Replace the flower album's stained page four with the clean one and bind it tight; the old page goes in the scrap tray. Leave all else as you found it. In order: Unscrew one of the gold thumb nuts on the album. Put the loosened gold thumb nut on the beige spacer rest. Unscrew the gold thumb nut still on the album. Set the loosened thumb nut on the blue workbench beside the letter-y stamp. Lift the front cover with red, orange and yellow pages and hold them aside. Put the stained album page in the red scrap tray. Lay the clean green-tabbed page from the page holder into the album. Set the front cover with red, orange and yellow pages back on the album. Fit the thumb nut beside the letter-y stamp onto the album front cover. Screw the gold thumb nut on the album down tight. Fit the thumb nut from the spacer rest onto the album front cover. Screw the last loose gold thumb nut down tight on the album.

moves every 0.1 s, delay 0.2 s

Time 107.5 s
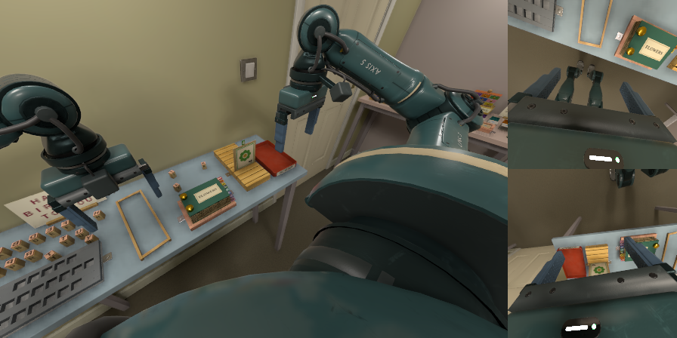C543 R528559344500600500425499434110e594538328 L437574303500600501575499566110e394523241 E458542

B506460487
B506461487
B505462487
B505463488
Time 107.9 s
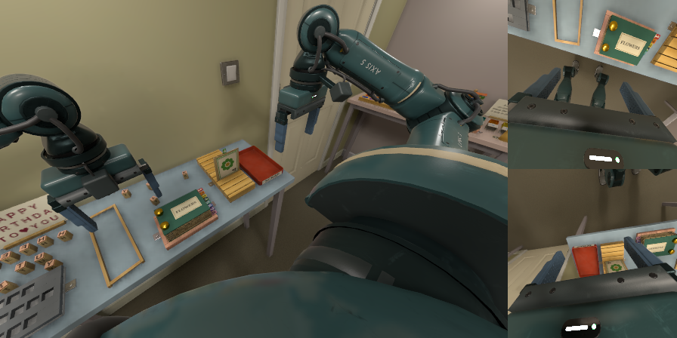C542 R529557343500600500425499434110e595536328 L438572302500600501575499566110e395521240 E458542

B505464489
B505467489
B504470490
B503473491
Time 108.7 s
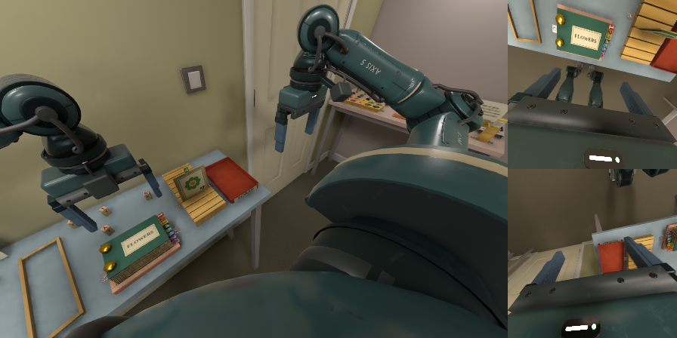C542 R525563346500600500425499434110e591542331 L435578305500600501575499566110e391527243 E458542

B501492498
hold
hold
hold
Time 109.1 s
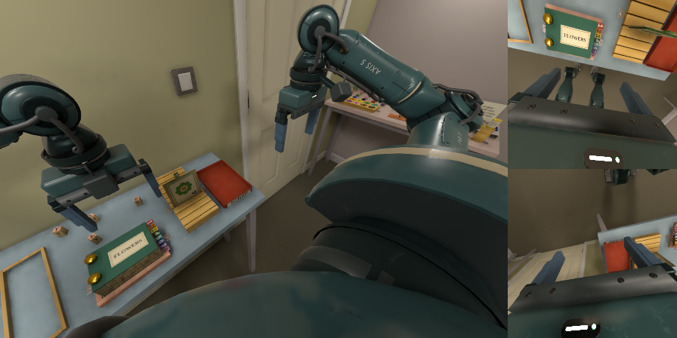C543 R527560343500600500426499433110e593538329 L436575301500600501574499567110e394524239 E458542

hold
hold
E502500
E518501
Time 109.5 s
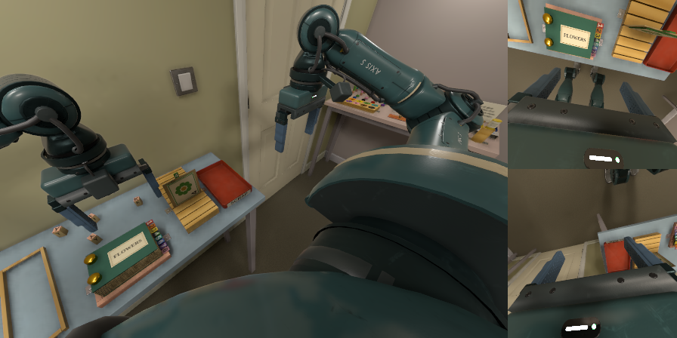C543 R527560343500600500426499433110e593538329 L436575301500600501574499567110e394524239 E458542

E547504
E581506
E610509
E626509
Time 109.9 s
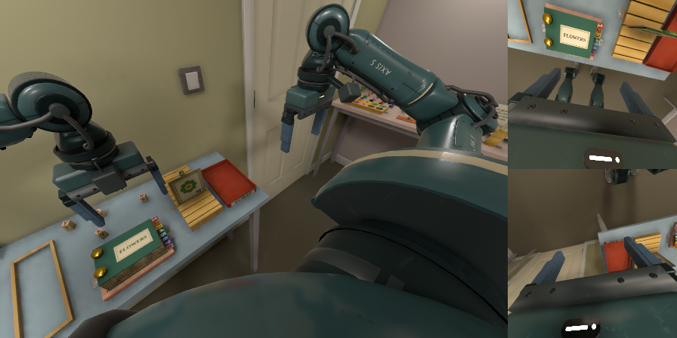C543 R530560342500600500424499435110e596538326 L438575303500600501576499565110e394524242 E461543

E624509
E605508
E571506
hold
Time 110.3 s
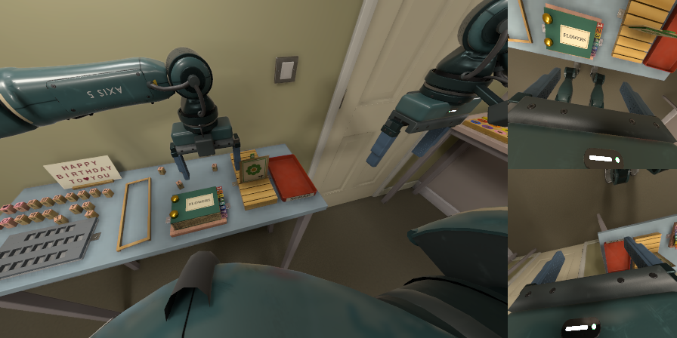C545 R574559319499600500403499474110e627538275 L475574323501600501597499526110e408523287 E489545

hold
hold
hold
hold
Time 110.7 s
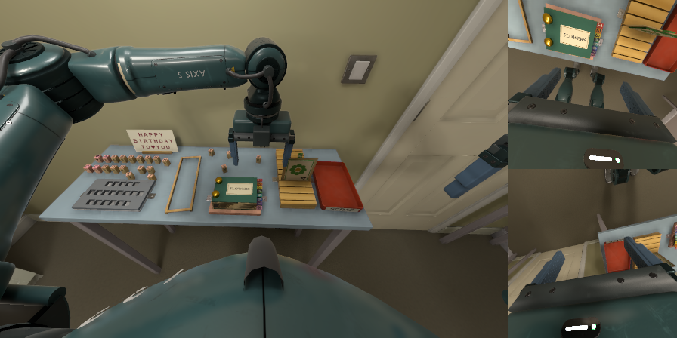C546 R596561293499600500400499505110e632539235 L502575327501600500600499495110e428524314 E503546

hold
L495503501500504500460
L489507502500509500460
L479513503500517500460
L470518504500524500460
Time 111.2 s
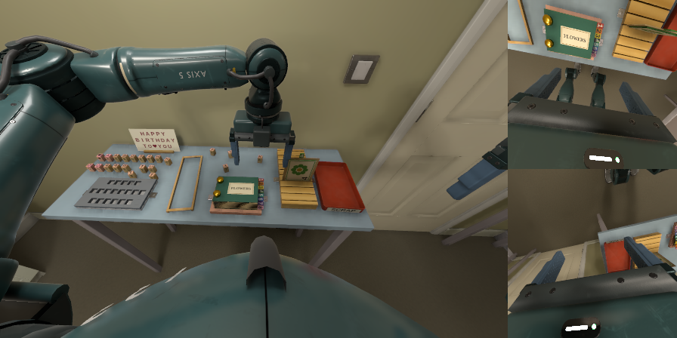C546 R596561292499600500400499506110e632539234 L502576328501600500599499490104e428525314 E503546

L460524506499532501460
L454528507499537501460
L455529507499536500466
L461528505500531500500
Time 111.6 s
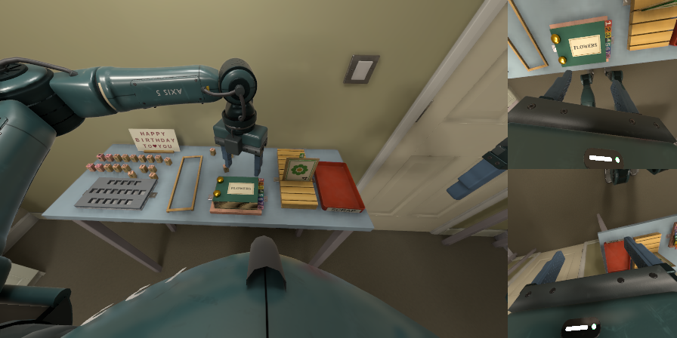C546 R596561292499600500400499506110e632539234 L488584330500600500589500454068e417530313 E503546

L469528504500523500500
L477528503500515501500
L484527502500508501500
L490524502
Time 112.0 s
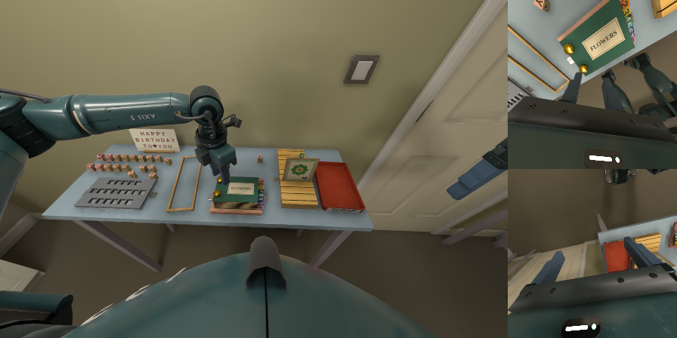C546 R596561292499600500400499506110e632539234 L473596332500600500564500423038e403537307 E503546

L494517501500500500500
L497510500
L498504501
hold
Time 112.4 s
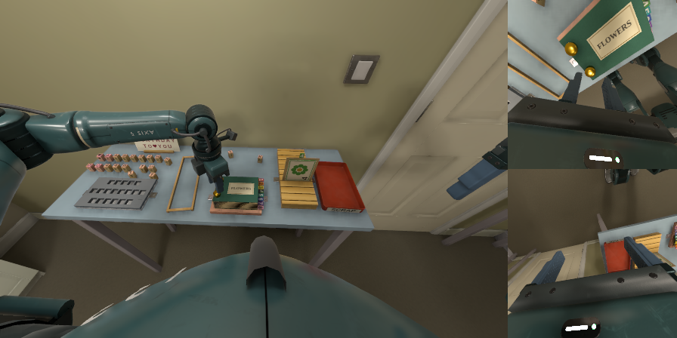C546 R596561292499600500400499506110e632539234 L469605333500600500560500420038e400542306 E503546

L500500500
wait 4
L500501500
L500503500
L500504500
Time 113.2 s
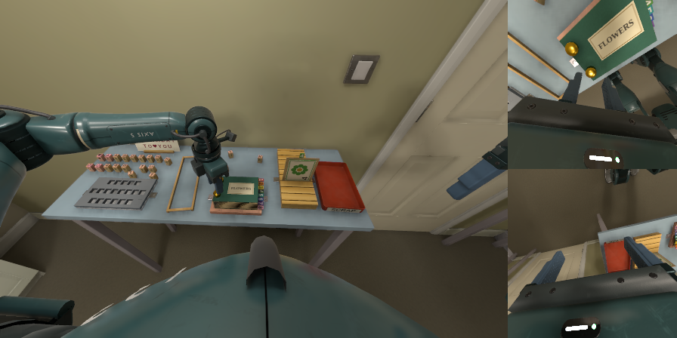C546 R596561292499600500400499506110e632539234 L469606333500600500561500420038e400543305 E503546

L499505500
L499505500
L499506500
L499506501e500500500
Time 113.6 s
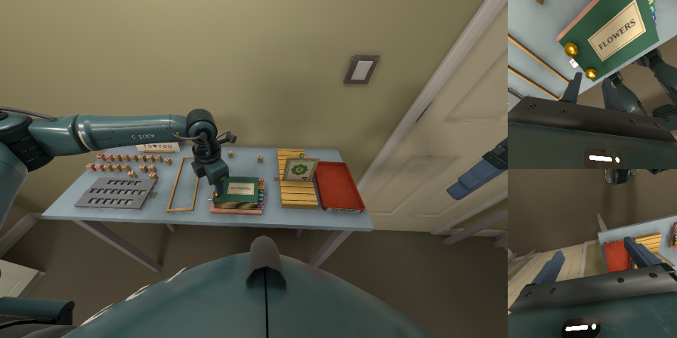C546 R596561292499600500400499506110e632539234 L469607333500600500561500420038e400543305 E503546

L499506501e500500500
L499505500
L499505500
L499504500
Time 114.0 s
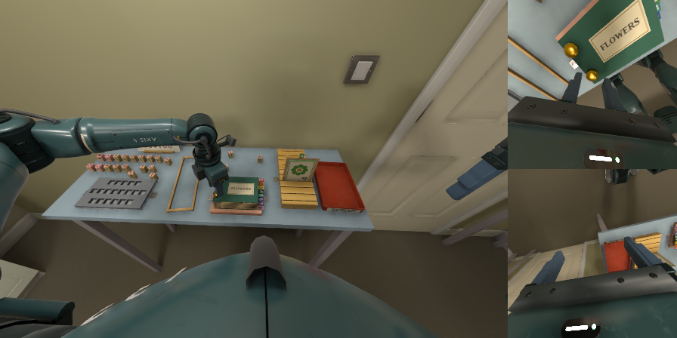C546 R596561292499600500400499506110e632539234 L468610333500600500561500420038e400544305 E503546

hold
L500501500
L500502500
L500503500
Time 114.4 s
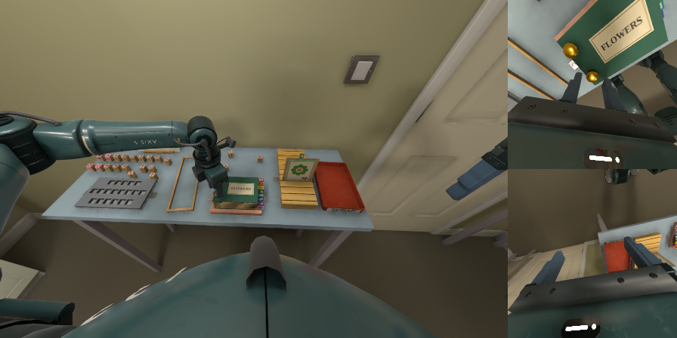C546 R596561292499600500400499506110e632539234 L468611333500600500561500420038e400545305 E503546

L500504500
L500505500
L500506500
L500506500
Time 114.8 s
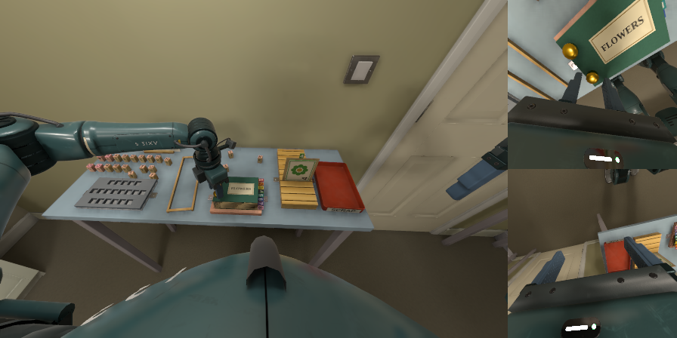C546 R596561292499600500400499506110e632539234 L468613333500600500561500420038e400545305 E503546

L500506500
L500506500
L500506500
L500506500
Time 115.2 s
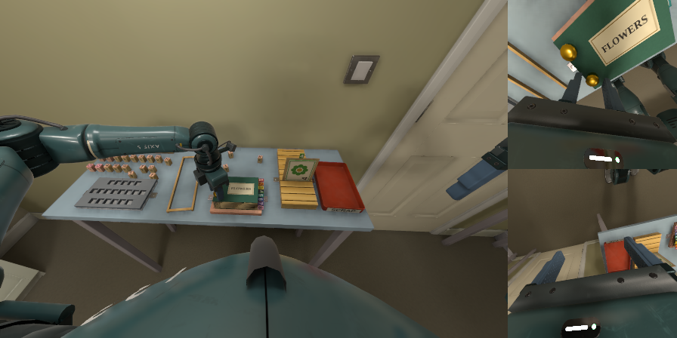C546 R596561292499600500400499506110e632539234 L468615333500600500561500420038e400547305 E503546

L500506500
L500500500
hold
hold
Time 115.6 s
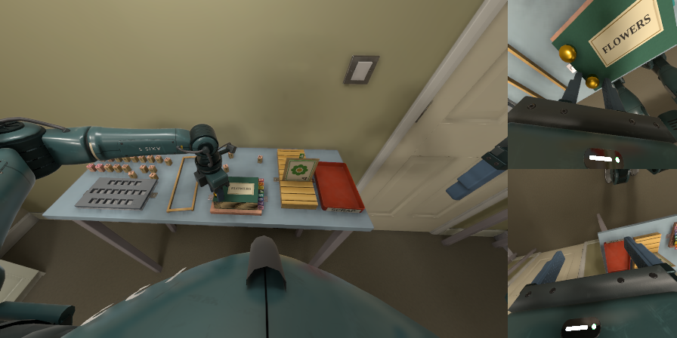C546 R598558291499600500400499506110e633536233 L469614332500600500561500420038e401545304 E503546

hold
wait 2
L500499500500503500500
L500498500500506500480
L500498500500505500500
